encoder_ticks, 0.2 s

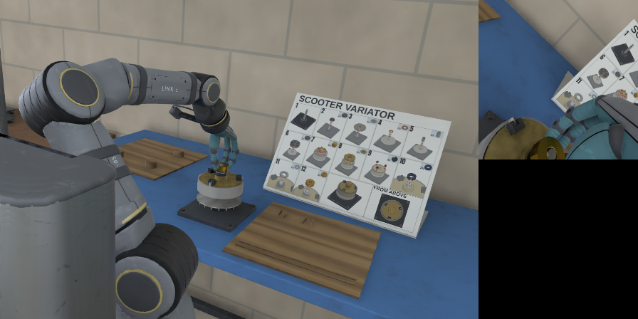R joints 75 -37 75 110 36 46 1, 470 122 128, 0 0 -100, 98 -17 0, 26, tips 13 20 105, 21 58 106, 5 59 105. Torso joints 443. Base. Camera -340 -296 456, 86 40 -32, 45 -89 9
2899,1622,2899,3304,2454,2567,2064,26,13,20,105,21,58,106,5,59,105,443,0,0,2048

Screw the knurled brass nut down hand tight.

2910,1585,2901,3295,2451,2589,2117,11,16,36,101,19,48,103,5,51,102,443,0,0,2048
